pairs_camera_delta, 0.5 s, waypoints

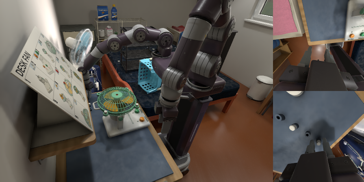R -366 35 1139, -6 81 59, -92 -27 28, 30. L 110 140 622, -5 81 59, -7 -59 80, 45. Base. Camera 754, 6 -81 -58

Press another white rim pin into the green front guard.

R: position x=+0 y=+0 z=+0 grip=-30 | L: position x=+0 y=+0 z=+0 | base forward=+0 left=+0 turn_left=+0.0
